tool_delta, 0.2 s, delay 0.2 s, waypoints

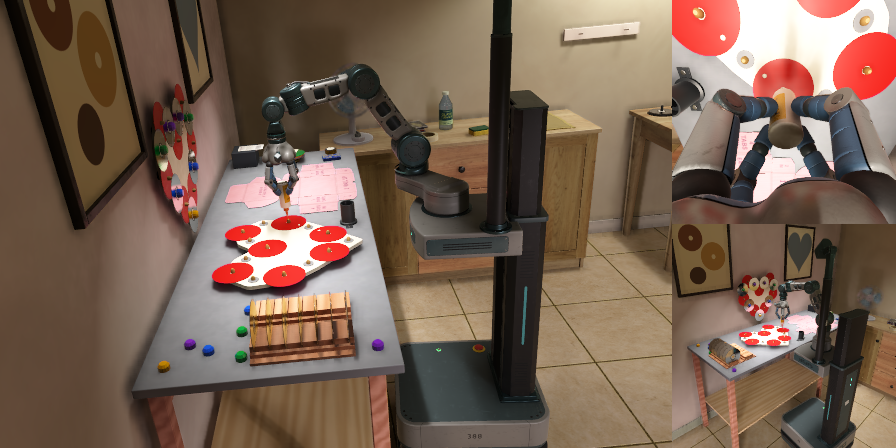R -229 644 1740, 0 100 0, -76 0 65, 29, tips 0 -23 157, 24 0 157, 0 26 157, -24 0 157. Base. Camera 793, -4 41 91, 100 9 0

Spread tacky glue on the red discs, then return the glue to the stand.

R516541522500500501486t500510496i485501493m500484493r514501494 B500500500
